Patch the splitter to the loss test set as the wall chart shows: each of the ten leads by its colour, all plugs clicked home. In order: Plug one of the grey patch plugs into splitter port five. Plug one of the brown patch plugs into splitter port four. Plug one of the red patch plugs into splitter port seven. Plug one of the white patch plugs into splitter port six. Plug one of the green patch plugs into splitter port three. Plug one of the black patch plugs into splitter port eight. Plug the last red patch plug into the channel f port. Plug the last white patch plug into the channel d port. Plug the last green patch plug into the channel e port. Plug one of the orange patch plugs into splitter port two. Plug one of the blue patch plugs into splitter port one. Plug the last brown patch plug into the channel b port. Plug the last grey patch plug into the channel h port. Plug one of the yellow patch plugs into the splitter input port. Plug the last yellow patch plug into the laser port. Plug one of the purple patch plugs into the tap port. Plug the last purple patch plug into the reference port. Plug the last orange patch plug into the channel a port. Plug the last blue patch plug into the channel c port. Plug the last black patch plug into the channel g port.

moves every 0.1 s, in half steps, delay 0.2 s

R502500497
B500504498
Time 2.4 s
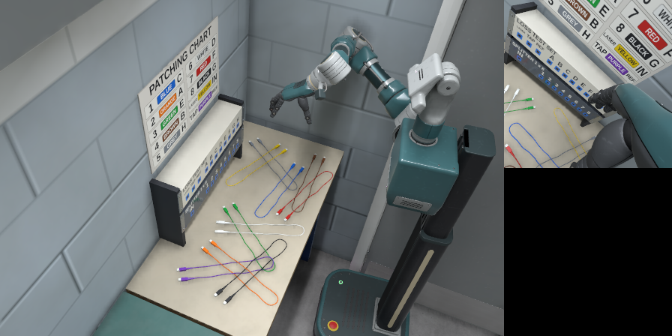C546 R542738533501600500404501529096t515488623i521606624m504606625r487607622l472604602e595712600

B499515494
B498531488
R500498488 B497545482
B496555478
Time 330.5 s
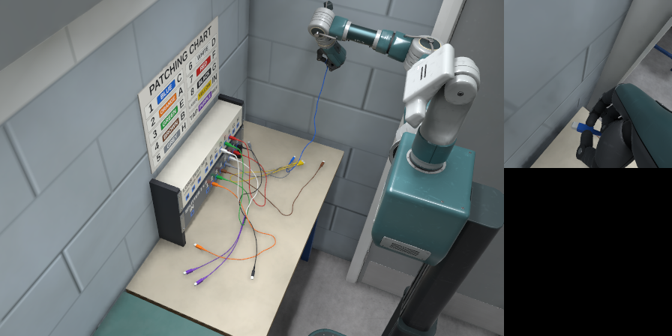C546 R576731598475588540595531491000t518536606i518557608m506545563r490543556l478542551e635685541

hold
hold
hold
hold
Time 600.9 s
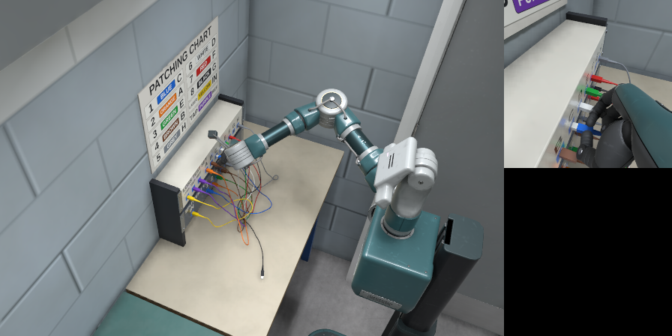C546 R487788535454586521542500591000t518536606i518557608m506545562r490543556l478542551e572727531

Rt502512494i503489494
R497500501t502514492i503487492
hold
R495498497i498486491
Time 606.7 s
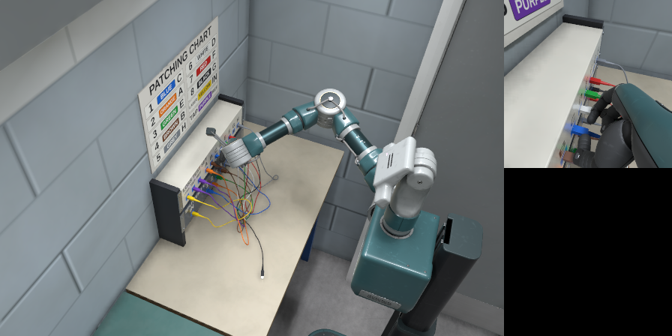C546 R487785534455586523546501589009t519530607i518563609m506545562r490544555l478542550e571726531

R522486487m500500506r500499504l500499506
R511494493m500500506r500500502
R505498496m500500502r500500502l500499504
Rm500500502
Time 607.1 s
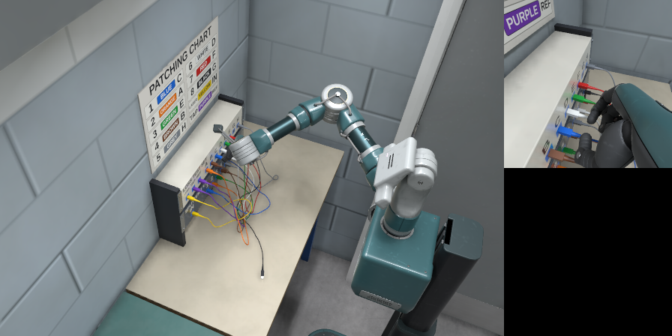C546 R492780531454586523546501589006t518532607i518562608m506544569r490541562l479540556e575723532

Rm500500502r500500502
Rr500500502
Rr500499501
Rr500499501
R499500497
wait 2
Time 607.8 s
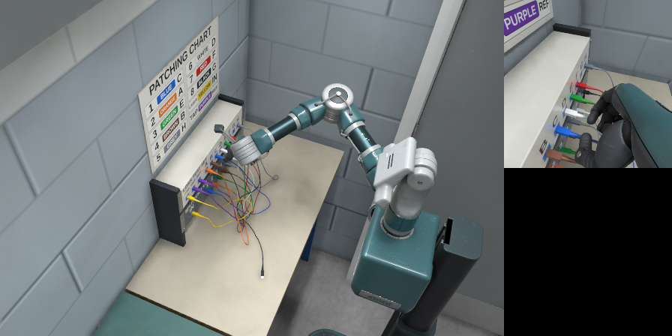C546 R493780531455586523546501589006t518532607i518562608m506544574r490541565l478539560e575723532

hold
B496500500
B484499500
B468499500
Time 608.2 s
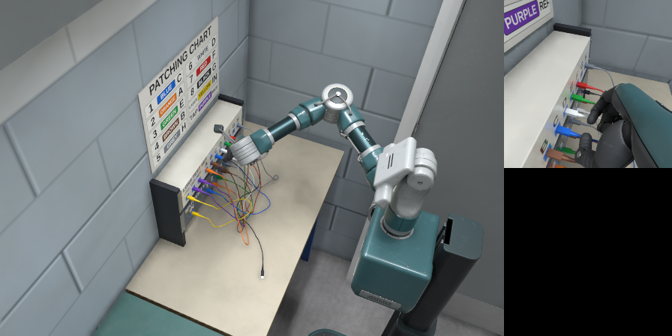C546 R493780531455586523546501589006t518532607i518562608m506544574r490541566l478539560e575723532

B454499500
B446499500
B446498500
B454498500
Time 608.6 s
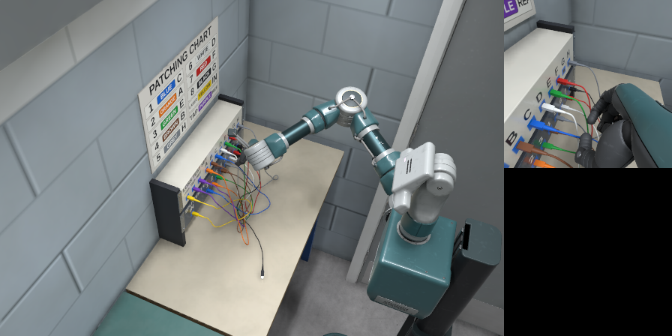C546 R506780526455586523546501589006t518532607i518562608m506544574r490541566l478539560e586722528

B468499500
B486500500
hold
hold
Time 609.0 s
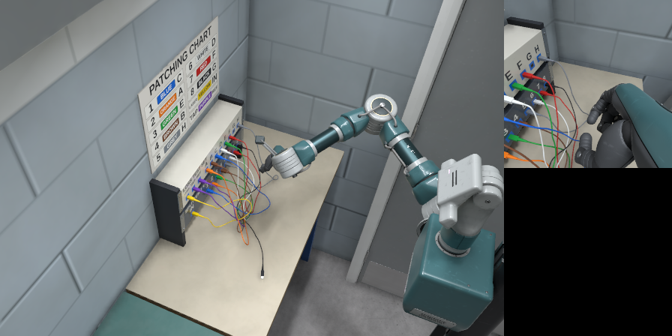C546 R524779519454586523546501589006t518532607i518562608m506544574r490541566l478539560e605723519

hold
hold
hold
hold
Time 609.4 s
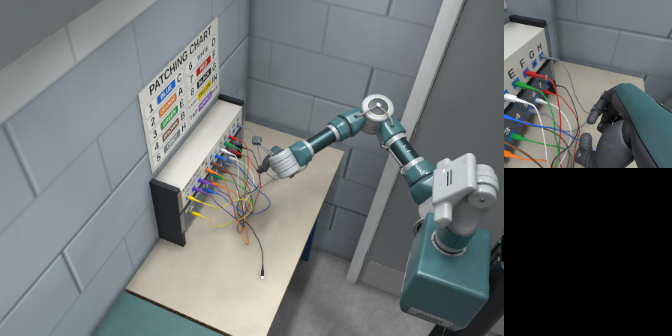C546 R521780519455586523546501589006t518532607i518562608m506544574r490541566l478539560e604723520

hold
hold
R503504488500490500500
R503510476500480500500
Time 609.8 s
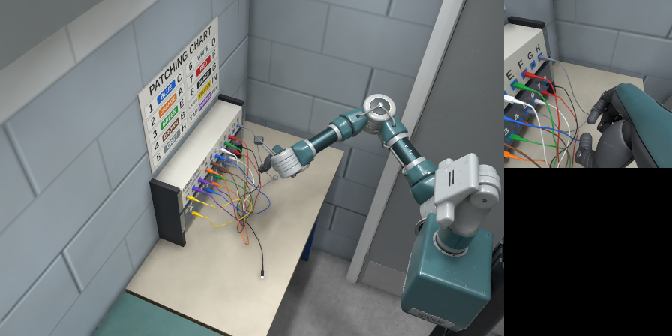C546 R522780519455586523546501589006t518532607i518562608m506544574r490541566l478539560e604723520

R504520467500470500500
R502528459498460499500
R502534454498454499500
R502536450497454501500
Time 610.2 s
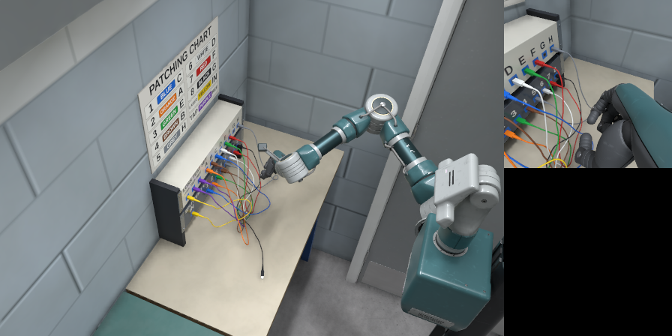C546 R522783514452586515531501595006t518532607i518562608m506544574r490541566l478539560e607723521

R502536450498454499500
R502536450498452499500
R502536450498452499500
R501536452498452499500e523514512
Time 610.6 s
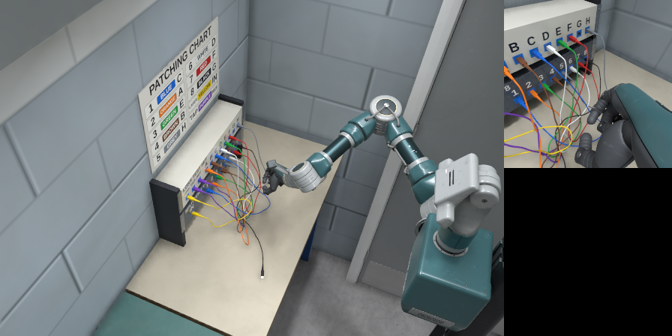C546 R522792502451587494492503600006t518532607i518562608m506544574r490541566l478539560e613728525

R501536452498452499500e520514510
R501536452500452500500e518516509
R502538450500452500500
R502538450500454500500
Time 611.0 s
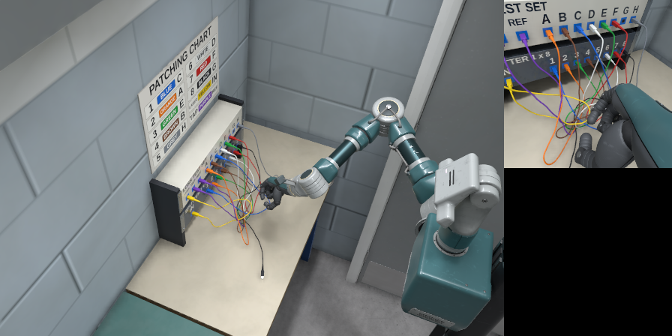C546 R523800491457587476458504591006t518532607i518562608m506544574r490541566l478539560e617731527

R503538453502454501500
R503540453502452504500
R501540452501452505500
R500540453501454505500e502540504
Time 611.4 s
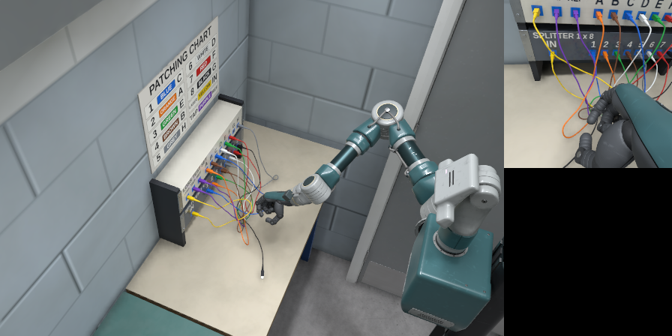C546 R523809481467587464429503571006t518532607i518562608m506544574r490541566l478539560e618736528

R500540453502454508500e506548506
R502540454501454510500e504548505
R502542454501454510500
R502546454499454509500e489540496
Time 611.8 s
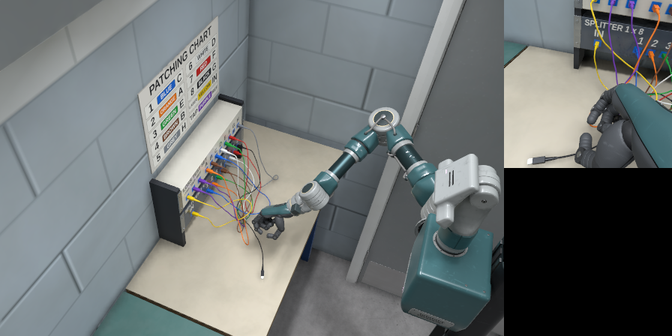C546 R524817471477586455409498542006t518532607i518562608m506544574r490541566l478539560e618744529

R502548454500456507500e487544494
R500550461499462506500e482542491
R500548472499474506500e486538492
R500540484498486503500e492536493
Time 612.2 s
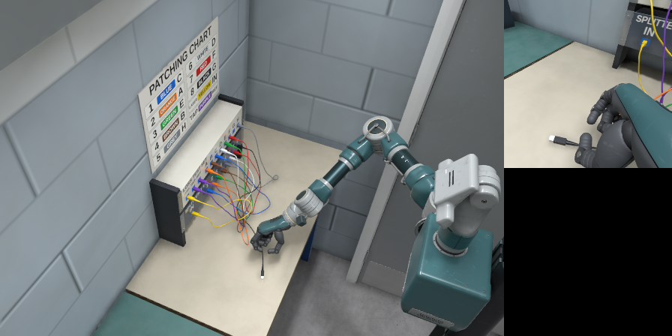C546 R524826462487585449401493515006t518532607i518562608m506544574r490541566l478539560e615750528

R501522494e498522496
R501508498e498506499
hold
hold
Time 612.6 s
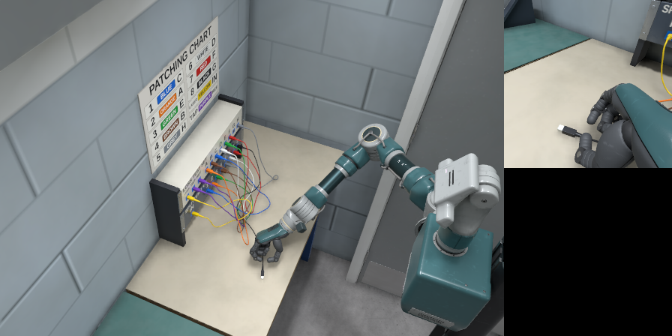C546 R524833460490584447401491506006t518532607i518562608m506544574r490541566l478539560e613757526

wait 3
R499498497
hold
hold
R501500498
hold
R500508488
R496522467502500501500
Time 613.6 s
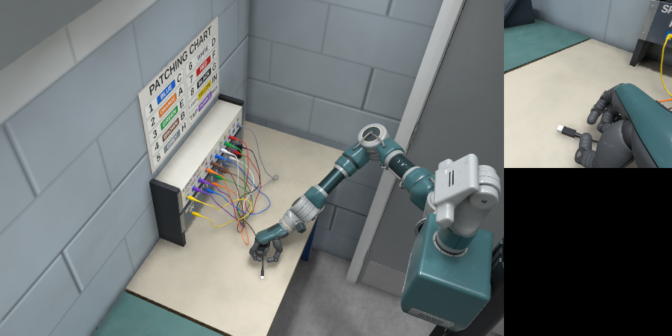C546 R524833460490584447401491506006t518532607i518562608m506544574r490541566l478539560e613757526

R496534460
R496536472
R498528487e501534491
R501514494e505520496
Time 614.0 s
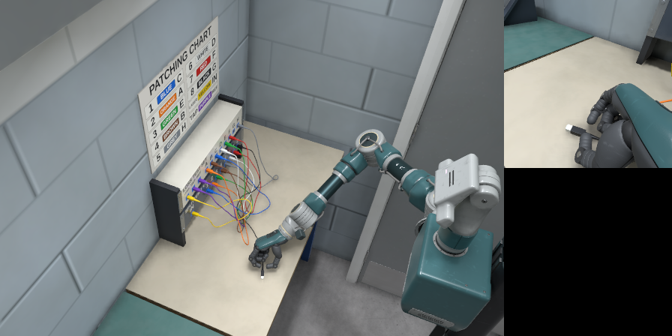C546 R523838455490585448401491506006t518532607i518562608m506544574r490541566l478539560e612763525

Re503506499
hold
Rt499498501
Rt499504501i501495500
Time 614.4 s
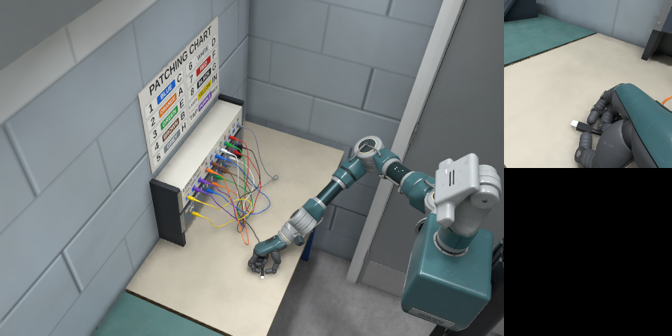C546 R523841453489585448401491506005t519533606i518562608m506544574r490541566l478539560e612768523

hold
Ri501494500
Rt499497500i500499499
Rt499500498i500497497m500500499l501501499
R501500498t500503497i501494496m500500497r500500497l501501498
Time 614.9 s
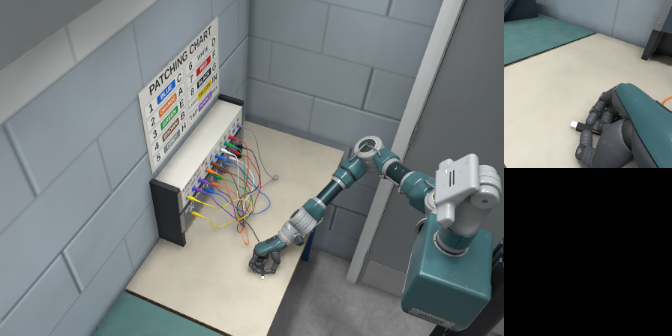C546 R523841453489585448401491506000t518536607i519558609m506544574r490541566l478539560e612768523

R503500499t500506497i501493496l501500497
Rt500505498i501495498m500500497l501500497
Rt500503499i501497499m500500497r500500497
Rt500502500m500500497l500500498
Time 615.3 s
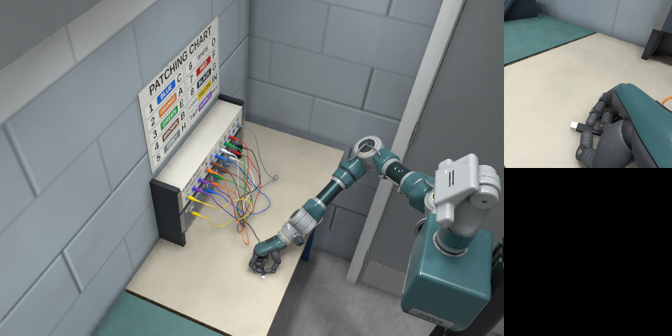C546 R523841454489585448401491506000t518535605i519557607m507544571r490540563l479539557e612768523

R501502498i500497499m500500497r500500497l500500498
Rm500500497
Rt500503499m500500497r499501498l500501498
Ri501496498m500500497r499501498
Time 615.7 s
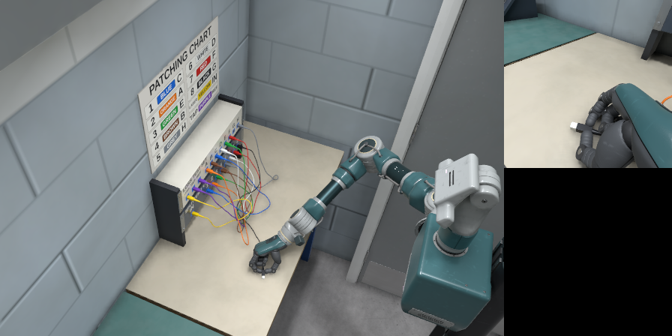C546 R523841454489585448401491506000t518535605i519557608m507544568r491540561l479539555e612768523

Rt500504499i501495498m500501498
Rt500505498i501495497m500501498r500501498l500501498
Rt500506498i501494497
Rt500507497i501493496
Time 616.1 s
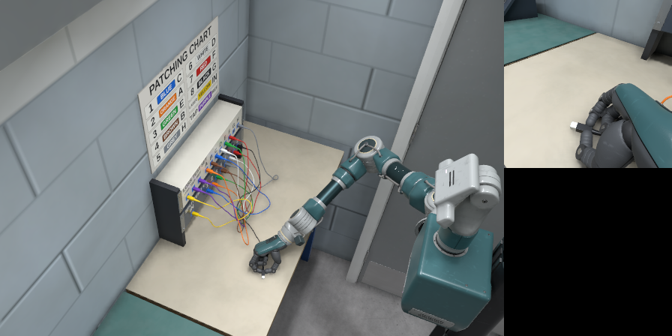C546 R523841454489585448401491506000t519535605i519557608m507545564r490541558l478541552e612768523

Rm500500499r500501499l500501499
R501498498t500511495i502490494l500501500
R499496497t501513494i503488493
R501484498t501512494i502489494
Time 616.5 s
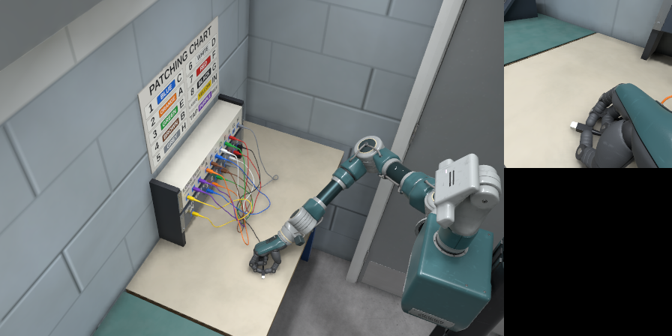C546 R523841454489585448401491506000t519535605i519557608m507545563r490542556l478542551e612768523

R503464499500504500500t501507496i502492496r500501499
R505454508502516497500t500506497i501494497
R507456519501530494500
R511466528500540493500
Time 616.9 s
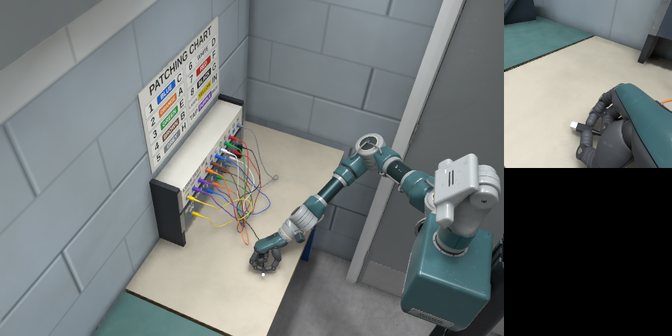C546 R523836454488585448401491508000t518536606i519557608m507545563r490543556l478542551e612766524

R511470532500546493500t501507497i502492496
R511474532500548493500t501509496i502491495
R509476531500546493500t501510495i502490494e511502502
R509476531498546492500t501512494i502489493
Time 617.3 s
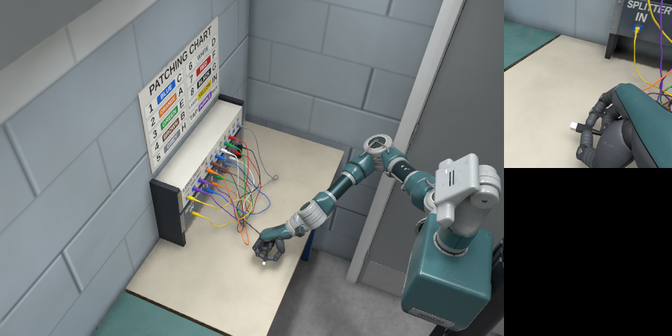C546 R525829461478586453407497537000t518536606i519557608m507545563r490543556l478542551e619768526

R509472531498546492500t501513493i502487492
R510472534497546493500
R509472536499546495500t502513492
R508470537498546496500
